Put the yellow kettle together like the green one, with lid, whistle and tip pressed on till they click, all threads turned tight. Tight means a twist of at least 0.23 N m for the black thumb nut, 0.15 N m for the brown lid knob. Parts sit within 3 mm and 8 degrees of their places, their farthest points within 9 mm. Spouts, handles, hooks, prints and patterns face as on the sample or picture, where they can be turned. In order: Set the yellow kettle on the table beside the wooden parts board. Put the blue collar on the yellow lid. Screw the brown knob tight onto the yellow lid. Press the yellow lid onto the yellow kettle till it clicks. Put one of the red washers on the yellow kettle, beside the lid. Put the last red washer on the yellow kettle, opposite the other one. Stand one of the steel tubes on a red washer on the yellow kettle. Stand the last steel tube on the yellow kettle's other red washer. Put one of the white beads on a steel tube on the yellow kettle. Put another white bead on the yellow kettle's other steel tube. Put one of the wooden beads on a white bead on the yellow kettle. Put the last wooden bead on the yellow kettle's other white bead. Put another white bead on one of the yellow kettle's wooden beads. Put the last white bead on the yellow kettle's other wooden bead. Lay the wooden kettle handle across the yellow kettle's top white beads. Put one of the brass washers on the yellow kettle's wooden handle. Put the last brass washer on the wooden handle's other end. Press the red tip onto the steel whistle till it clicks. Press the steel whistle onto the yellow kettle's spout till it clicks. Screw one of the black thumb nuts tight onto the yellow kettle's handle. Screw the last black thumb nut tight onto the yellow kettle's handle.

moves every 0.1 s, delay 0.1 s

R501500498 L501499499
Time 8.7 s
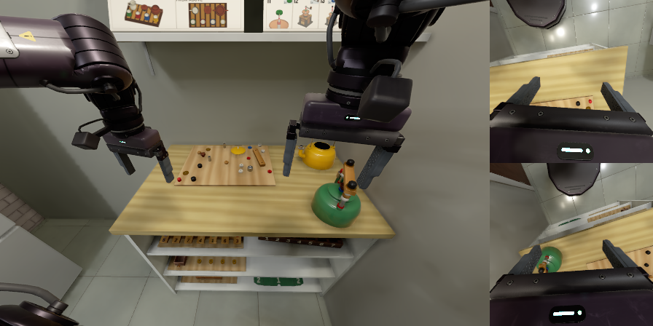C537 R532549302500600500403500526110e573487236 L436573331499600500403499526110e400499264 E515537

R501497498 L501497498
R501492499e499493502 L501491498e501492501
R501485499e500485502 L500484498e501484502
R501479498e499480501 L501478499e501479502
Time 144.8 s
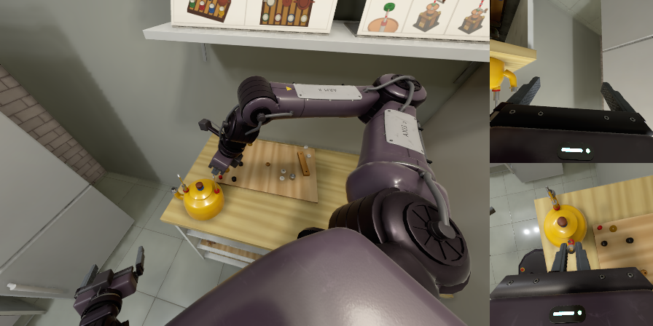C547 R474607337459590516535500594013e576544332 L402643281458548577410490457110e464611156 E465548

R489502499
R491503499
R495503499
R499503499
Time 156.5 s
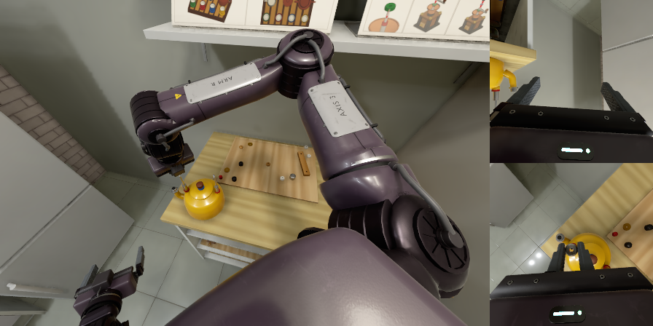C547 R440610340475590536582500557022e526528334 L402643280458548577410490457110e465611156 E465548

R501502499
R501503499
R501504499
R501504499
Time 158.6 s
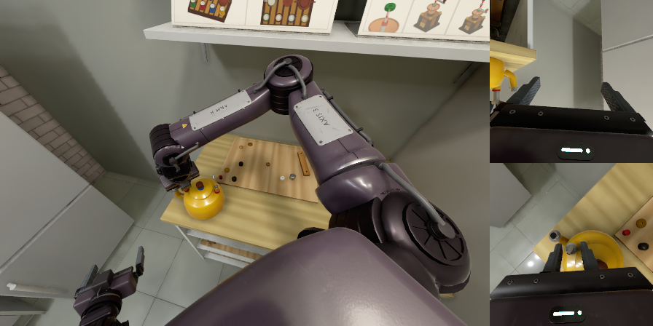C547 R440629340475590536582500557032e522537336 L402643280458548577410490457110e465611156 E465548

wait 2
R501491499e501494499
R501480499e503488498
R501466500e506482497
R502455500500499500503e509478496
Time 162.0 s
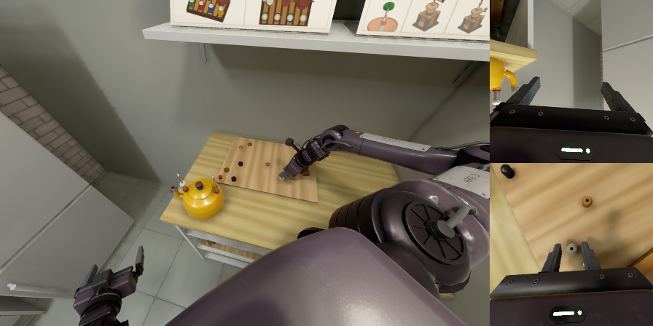C547 R542649368463590525557501582035e610560295 L401643281458548577410490457110e464611157 E465548

hold
hold
R498498498
hold
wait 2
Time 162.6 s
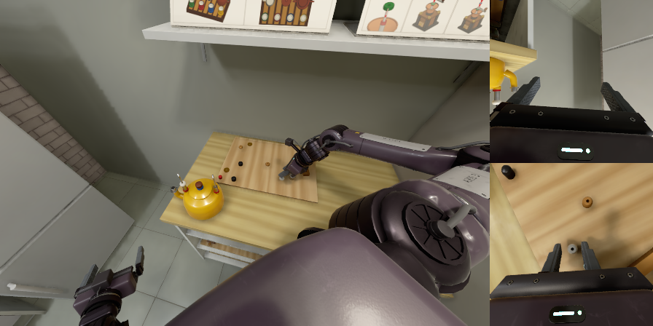C547 R542649367464590525557501582035e610560295 L401643281458548577410490457110e464611157 E465548

R500507499
R500514499
R500516499e496493510
R500515499501500499500e496492510
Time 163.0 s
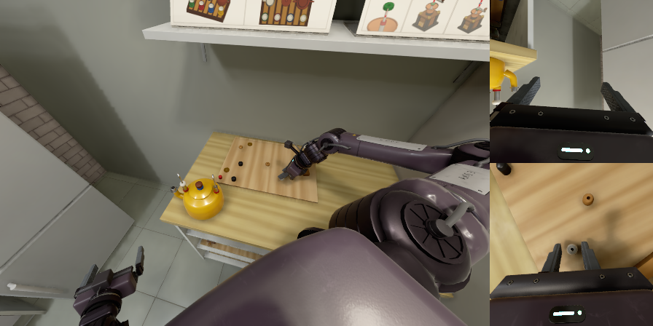C547 R542653368464590525557501582035e609559296 L401643281458548577410490457110e464611157 E465548

R500514498e496494509
R500510499e497498506
R500505499e498497505
Re499498502
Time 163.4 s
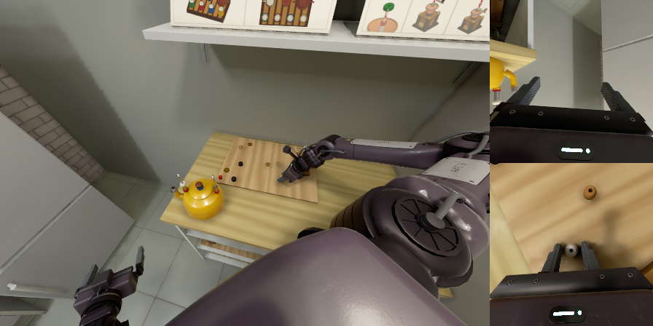C547 R542659368464590525557500582035e608557300 L402643281458548577410490457110e464611157 E465548

R500499498
R500499498500500500465
hold
R500499499
hold
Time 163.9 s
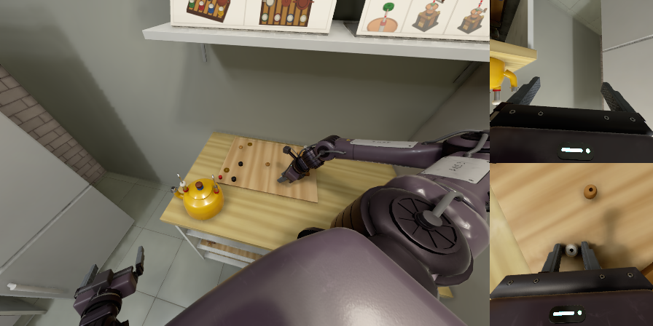C547 R542659367464590525557500582035e608557301 L401643281458548577410490457110e464611157 E465548

hold
hold
hold
hold
R500490499
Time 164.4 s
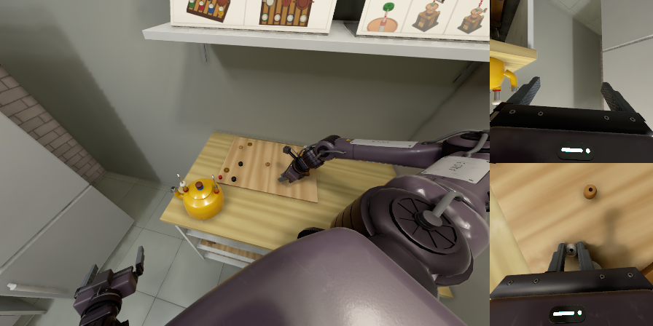C547 R542659368464590525557500582021e608557301 L401643281458548577410490457110e464611157 E465548

R498480498
R492469495500501500500
R485461491500502500500
R473462486500504500500
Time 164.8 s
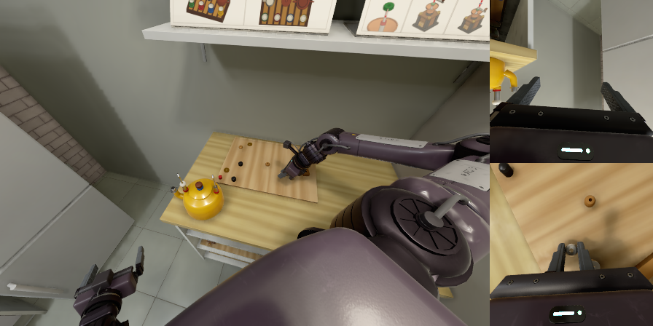C547 R540649366464590526558500581021e609557297 L401643281458547577410490457110e463611157 E465548

R464468482500505500500
R459472480500505500500e494503512
R459472480500506500500
R460472480500506500500
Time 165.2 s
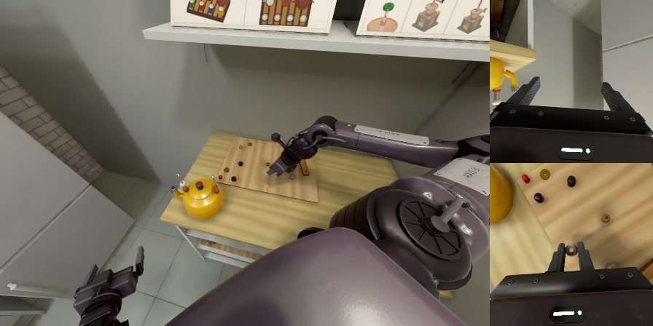C547 R524635359467590528564500577021e609557298 L401643281458548577410490457110e464611157 E465548

R460472479500506500500
R460471479500506500500
R460471479499506500500
R460472479499506500500
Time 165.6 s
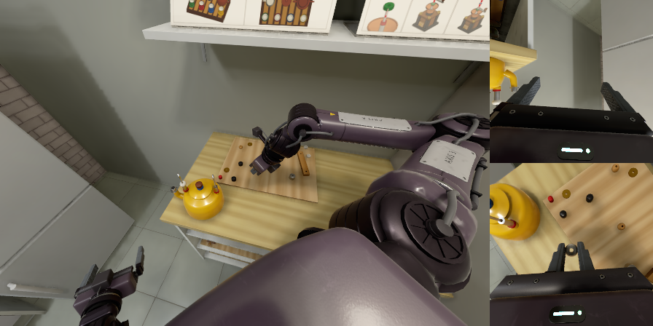C547 R504621350470590532572500570021e598552316 L402643281458548577410490457110e464611157 E465548

R459472479500506500500e456478539
R459474479500507500500e448474537
R458478478500508500500e442468532
R458486477500506501500e441460521
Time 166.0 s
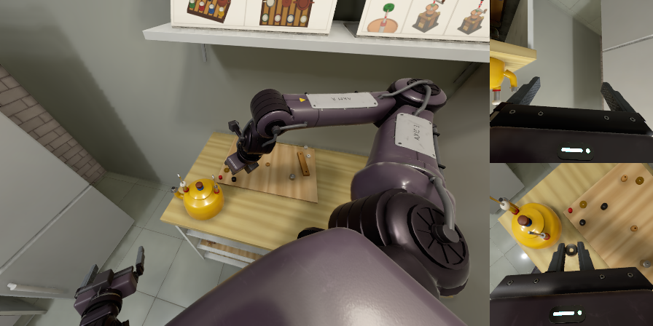C547 R486611341473590534578500562021e576541331 L402643281458548577410490457110e464611157 E465548

R462493479500505500500e444459512
R473497485e458469504
R483500490500502500500e473479500
Re487489499
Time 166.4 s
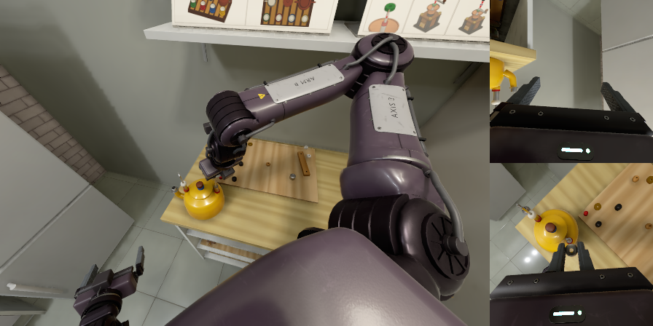C547 R475609335475590536581499558021e560529335 L402643281458548577410491457110e465611157 E465548

R499500498
hold
hold
hold
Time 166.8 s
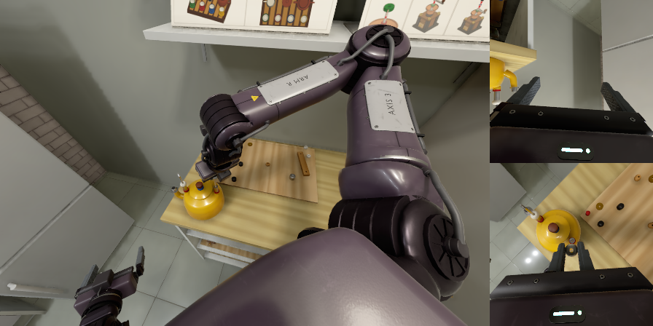C547 R473609334475590536582500558021e556526334 L402643281458548577410490457110e464611157 E465548

hold
R501500499
R502500500
hold
hold
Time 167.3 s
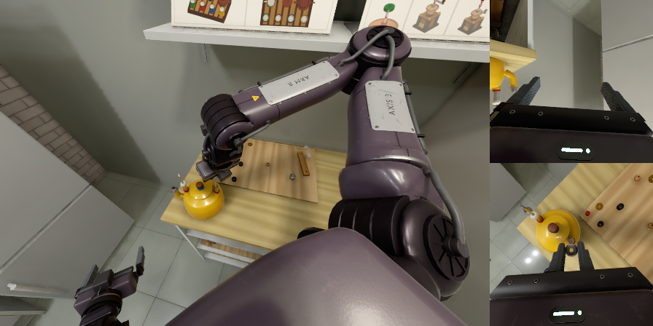C547 R474609335475590536582500558021e556526334 L402643281458548577410490457110e464611157 E465548

hold
R497500502
R494501506
R493502508
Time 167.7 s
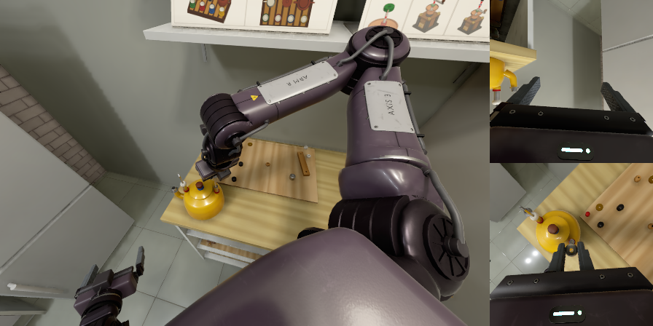C547 R472610336475590536582500558021e555526335 L402643281458548577410490457110e464611157 E465548

R494502507
R496502503
R499502500
R500503499
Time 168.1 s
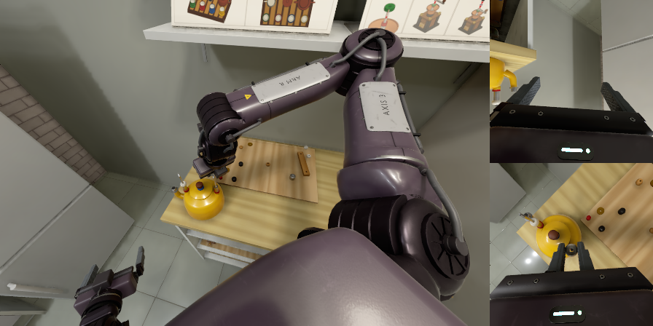C547 R470611338475590536582500558021e554527335 L402643281458548577410490457110e464611156 E465548

R501503499
R501504499
R500504499
R500502499
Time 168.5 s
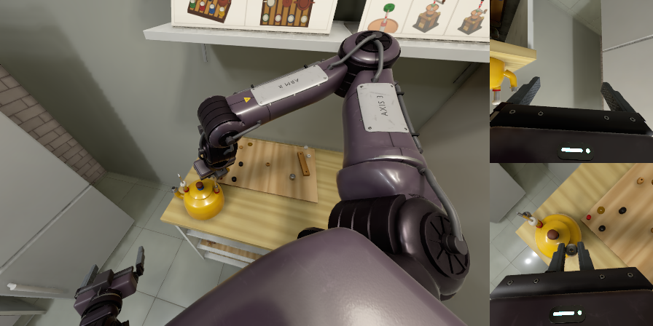C547 R470613338475590536582500558021e554528335 L402643281458548577410490457110e464611157 E465548

hold
hold
R501505499
R500512499
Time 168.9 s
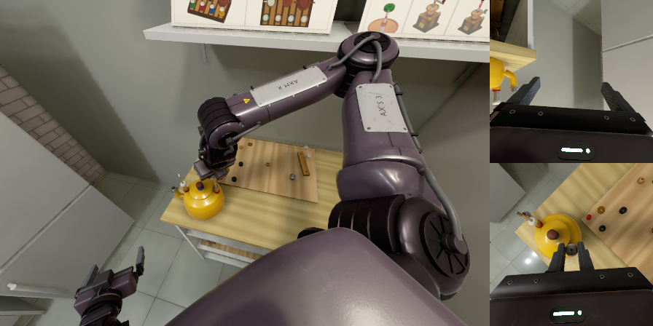C547 R470613338475590536582500558021e554528336 L402643281458548577410490457110e464611157 E465548

R500519499
R500525499
R501526499e495511504
R501523499e495509503
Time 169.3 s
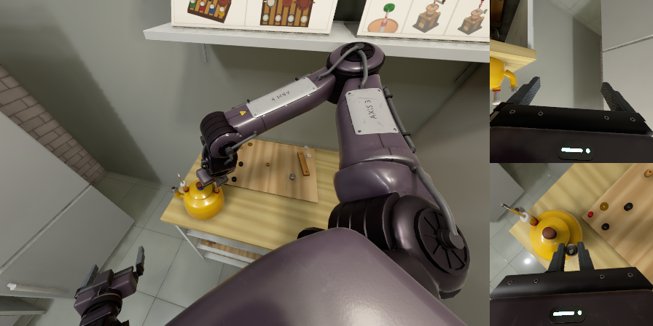C547 R470623338475590536582500558021e552532337 L402643281458548577410490457110e464611157 E465548

R501516498e495506502
R500509498500500501511
R500503499
hold
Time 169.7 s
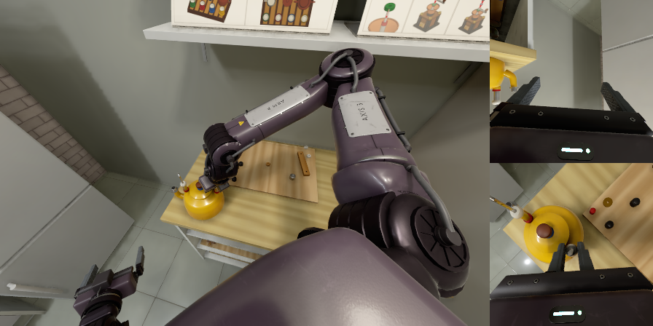C547 R470629338475590536582500557021e550535338 L402643281458548577410490457110e464611156 E465548

hold
hold
hold
hold
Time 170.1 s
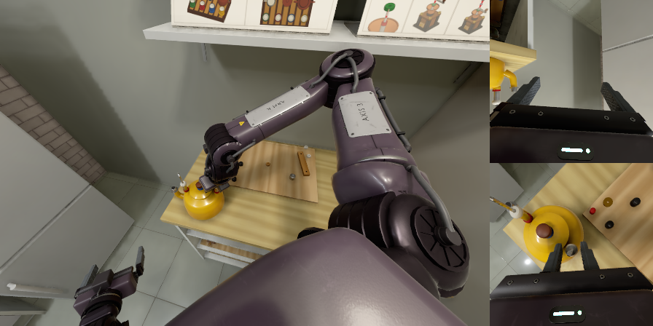C547 R470629338474590536582500557032e550535338 L402643281458548577410490457110e464611157 E465548

hold
R501491499
R500479499
R500464499
R502453500500500499503
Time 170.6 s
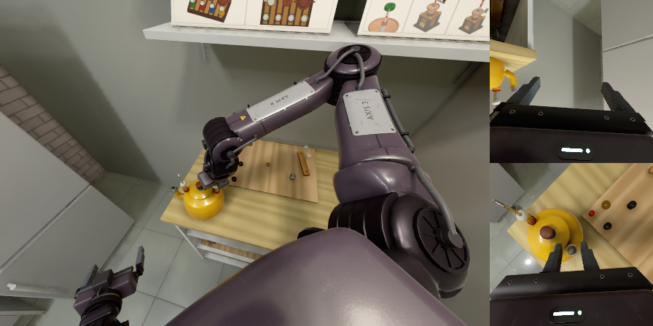C547 R470623338474590536582500558032e551533337 L402643280458548577410490457110e464611156 E465548

R508451505
R515458512
R527479523e538502490
R535501532e545515490
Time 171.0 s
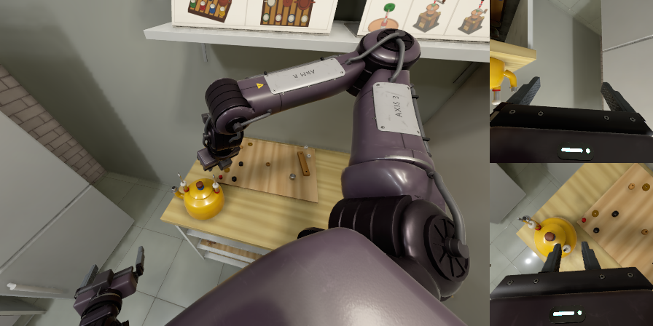C547 R475604343475590536582500558035e560527334 L402643281458547577410491457110e465611157 E465548

R537518534e544524490
R536527532
R534530530
R533530528
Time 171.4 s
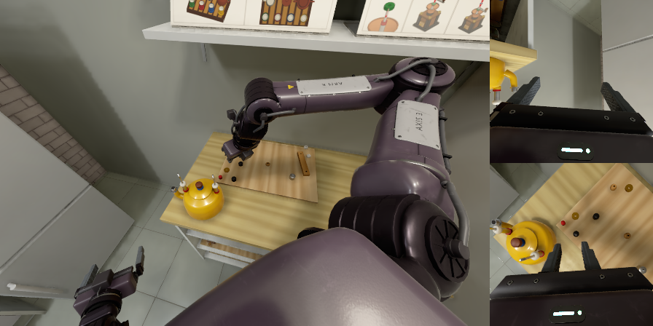C547 R491613357475590536582500558035e578536329 L402643281458548577410490457110e464611156 E465548

R533531528
R532531528
R533531529
R533531529
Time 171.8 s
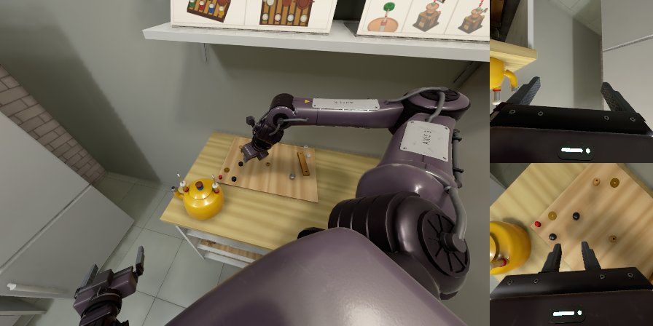C547 R505627370475590536582500558035e590547323 L402643281458548577410490457110e464611157 E465548

R532531529
R532531528
R530529527
R527525524
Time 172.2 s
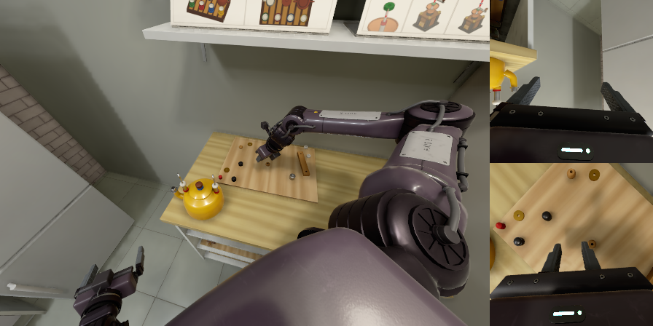C547 R520641383475590535582500558035e594552319 L402643281458548577410490457110e464611156 E465548

R520518517
R512510509e500505500 Le500501502
R505504503
hold
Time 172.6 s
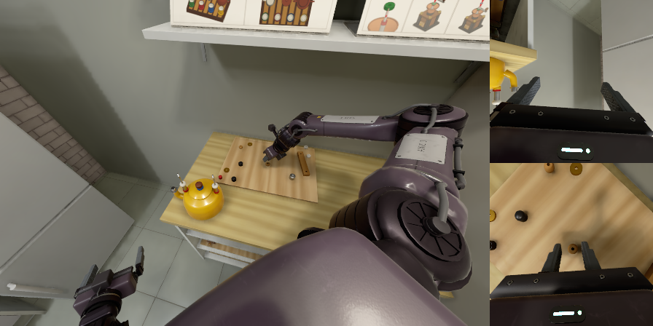C547 R528649390475590536582500558035e594553319 L402643280458548577410490457110e464611156 E465548

hold
hold
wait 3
R499498498
hold
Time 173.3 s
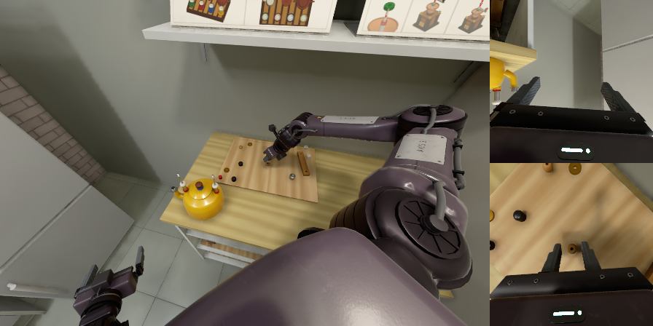C547 R528649390475590536582500558035e594554319 L402643280458548577410490457110e464611156 E465548

hold
hold
R500506499
R500514499
R500517498
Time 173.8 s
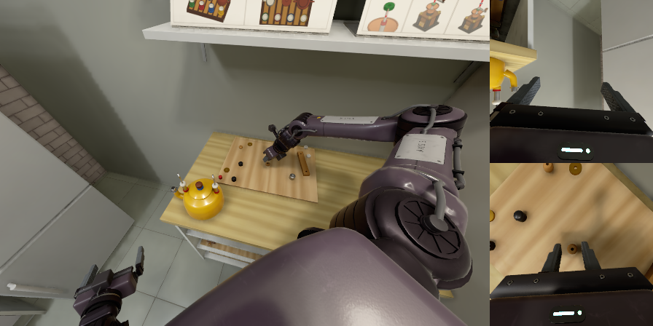C547 R528650391475590536582500557035e594554319 L402643281458548577410490457110e464611157 E465548

R500515499500501501500
R500513499
R500510498
R501505498
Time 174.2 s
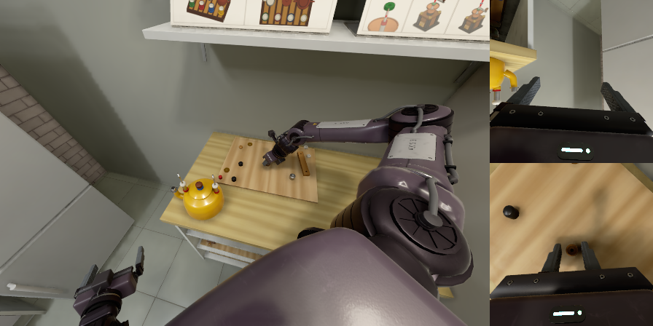C547 R528657390475590536582501557035e592555321 L402643280458548577410490457110e464611156 E465548

hold
hold
R500499498500500500465
hold
R499499499
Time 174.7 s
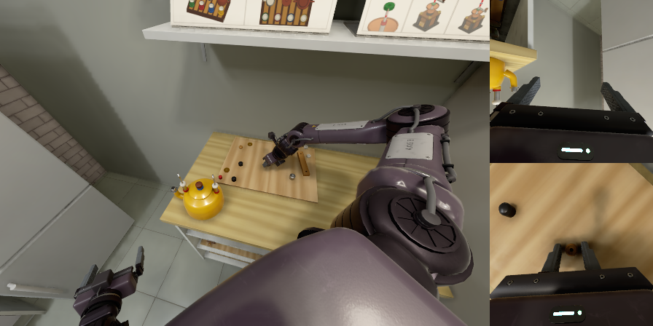C547 R528659390475590536582501557035e591555321 L402643280458548577410490457110e464611156 E465548

hold
hold
hold
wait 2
R500490499
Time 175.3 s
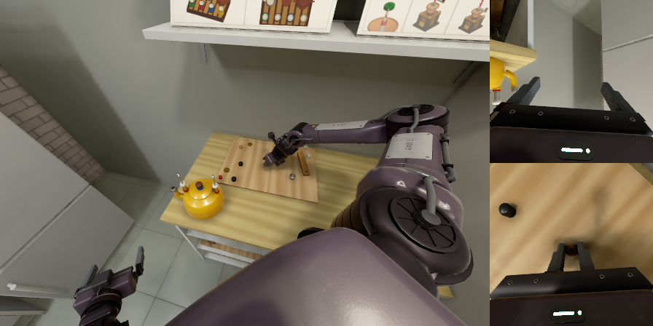C547 R528659390475590536582501557022e591555322 L402643280458548577410490457110e464611156 E465548

R499480498
R493468494
R485461489
R474463483
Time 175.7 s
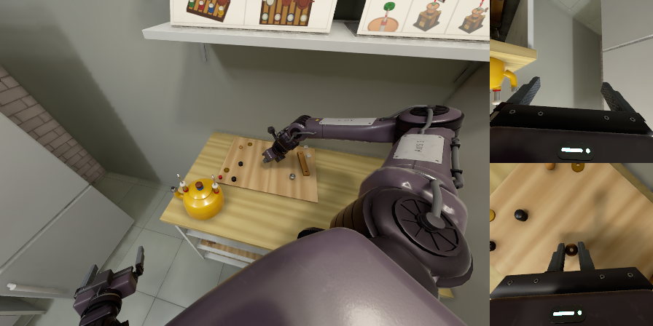C547 R526649389474590536582501557022e594554319 L402643280458547577410490457110e464611156 E465548

R465469477
R461471475 L499500499
R461472474
R462472474e482488514
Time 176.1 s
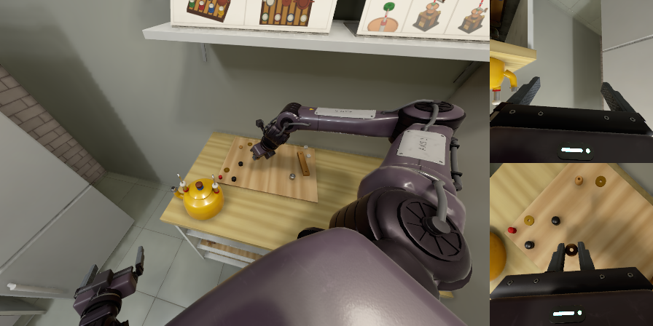C547 R511635380475590536582501557022e593552321 L402643281458548577410490457110e464611157 E465548

R462472474
R462472474
R461473474
R461472475
